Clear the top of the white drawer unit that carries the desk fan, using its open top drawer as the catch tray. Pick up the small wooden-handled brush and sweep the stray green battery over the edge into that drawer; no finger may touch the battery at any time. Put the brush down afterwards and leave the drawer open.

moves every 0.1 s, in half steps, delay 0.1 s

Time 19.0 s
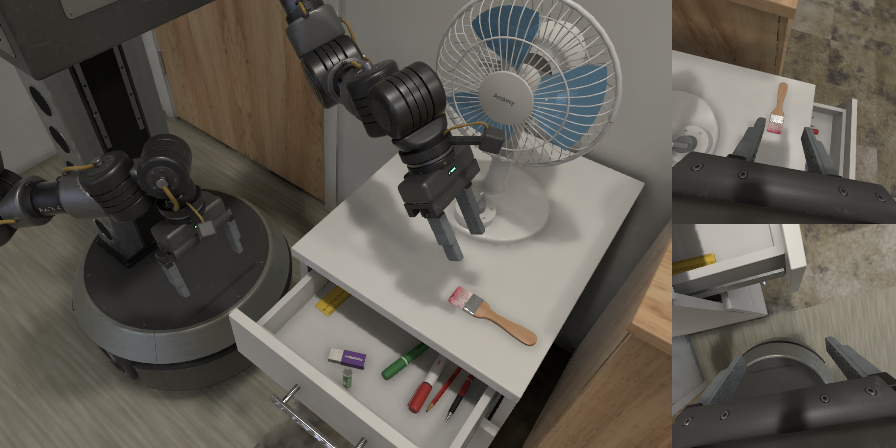C548 R449676382516598487437500422110e366644389 L547633362544582464437500422051e502620449

hold
hold
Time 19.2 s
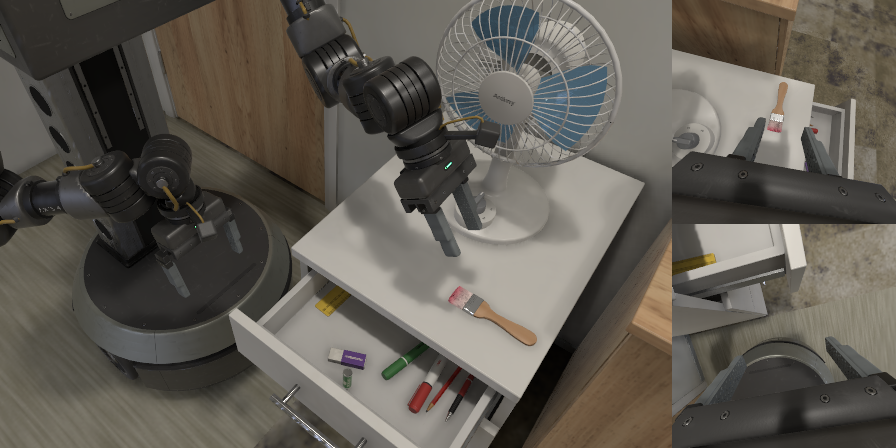C548 R449676382516598487437500422110e366644389 L546632363545582464438500422051e502620450

hold
hold
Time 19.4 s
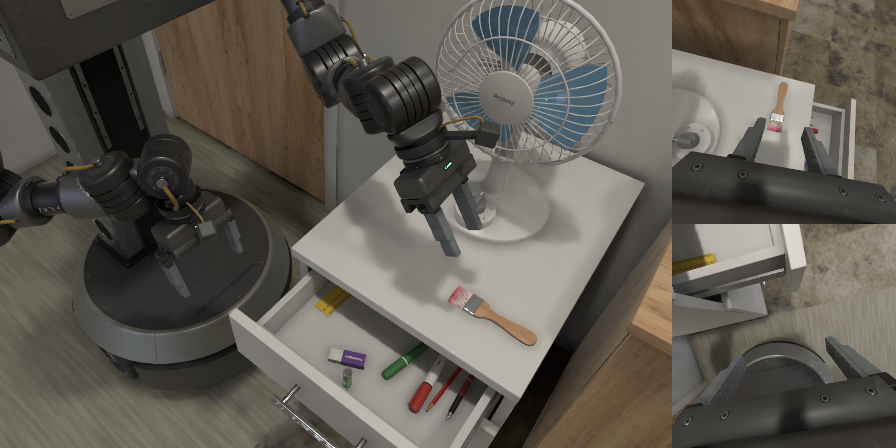C548 R449676382516598487437500422110e366644389 L546632363545582464438500422051e502620450

hold
hold
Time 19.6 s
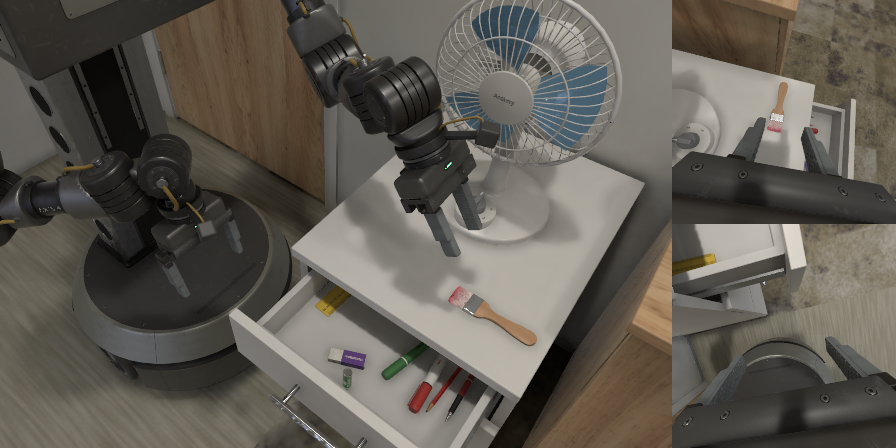C548 R449676382516598487437500422110e366644389 L546632363545582464438500422051e502620450

hold
hold
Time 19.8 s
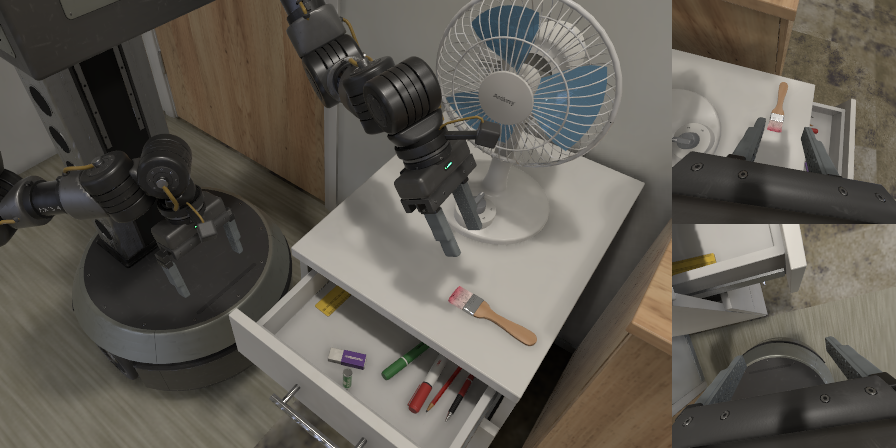C548 R449676382516598487437500422110e366644389 L546632363545582464438500422051e502620450

hold
hold
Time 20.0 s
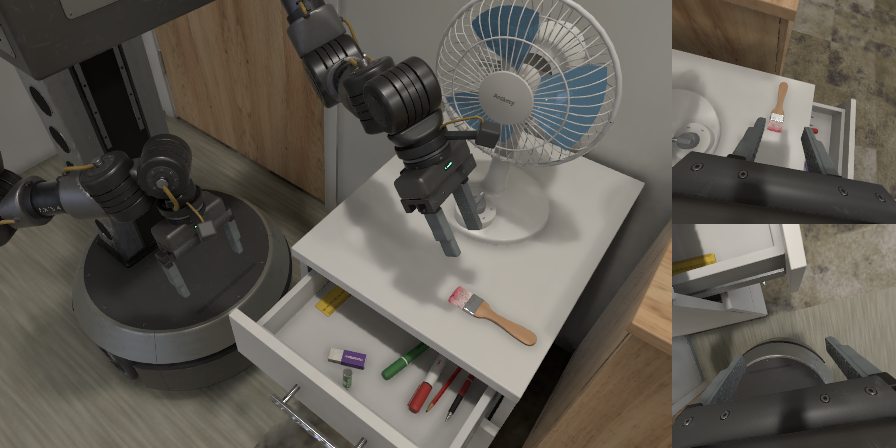C548 R449676382516598487437500422110e366644389 L546632363545582464438500422051e502620450

done
